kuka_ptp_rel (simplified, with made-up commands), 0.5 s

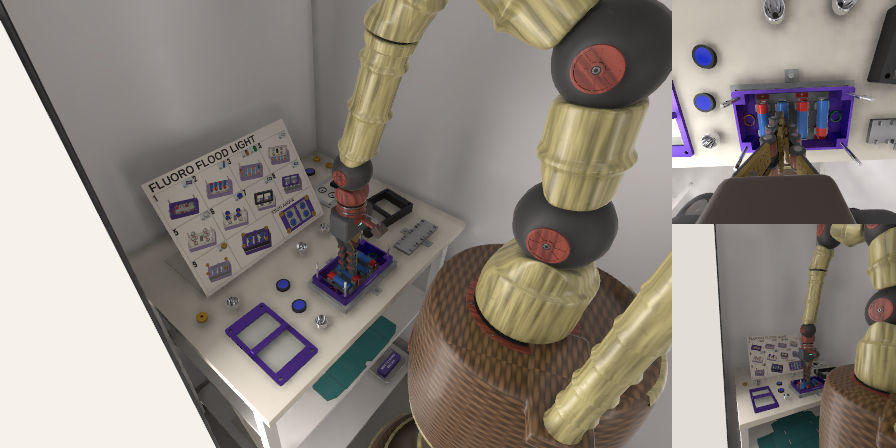R joints 19 7 47 111 -2 14 2, 390 -121 55, 0 -1 -100, -33 -94 1, 0. Torso joints 336. Base. Camera 166 514 775, 29 -70 -66, -93 -38 0

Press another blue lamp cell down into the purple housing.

PTP_REL {A1 -0.13, A2 1.62, A3 0.87, A4 -1.21, A5 -0.07, A6 -1.23, A7 0.20}
GRIP(0.4)
